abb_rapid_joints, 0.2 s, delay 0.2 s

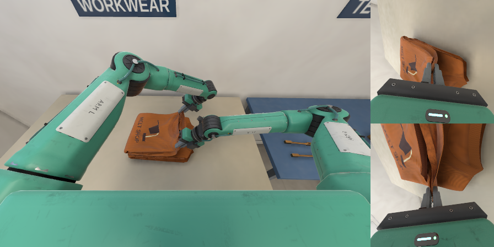R joints 71 36 -98 123 -113 42 -91, 406 33 129, -1 66 -75, 0 -75 -66, 5. L joints 94 -10 -127 61 97 -98 67, 629 24 132, -1 66 -75, 1 -75 -66, 7. Torso joints 692. Base. Head 0 53. Camera 131 -1 675, 60 0 -80, 0 -100 0
T_ROB_R: MoveAbsJ [71.1,36.0,-98.0,123.5,-112.5,42.0,-91.1], vmax, fine, tool0;
T_ROB_R: g_MoveTo 5.3;
T_ROB_L: MoveAbsJ [94.3,-9.8,-127.4,61.1,97.2,-97.5,66.9], vmax, fine, tool0;
T_ROB_L: g_MoveTo 6.9;
Set_torso [692.4];
Set_base [0.0,0.0,0.0];
Set_head [0.0,52.7];

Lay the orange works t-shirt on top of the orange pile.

T_ROB_R: MoveAbsJ [69.4,38.5,-99.4,122.9,-112.6,38.3,-94.5], vmax, fine, tool0;
T_ROB_R: g_MoveTo 0.0;
T_ROB_L: MoveAbsJ [90.8,-12.3,-126.7,56.4,94.7,-99.1,65.8], vmax, fine, tool0;
T_ROB_L: g_MoveTo 6.4;
Set_base [0.0,-0.2,0.0];
Set_head [0.0,52.6];
